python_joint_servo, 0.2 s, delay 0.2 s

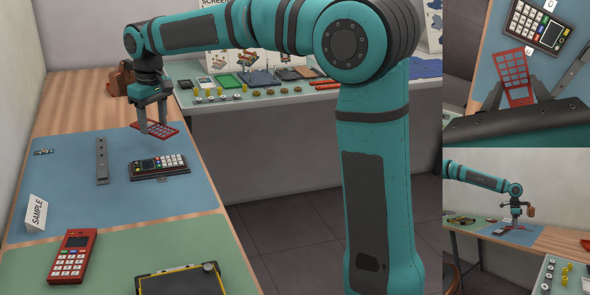R joints 34 8 97 0 74 -6, 620 -379 890, 0 0 -100, 47 88 0, 56. Camera 267 543 1372, 16 -86 -49, -98 -18 0
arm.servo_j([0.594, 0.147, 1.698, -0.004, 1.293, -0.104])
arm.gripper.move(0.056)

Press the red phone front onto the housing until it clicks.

arm.servo_j([0.556, 0.086, 1.773, 0.000, 1.286, -0.414])
arm.gripper.move(0.050)
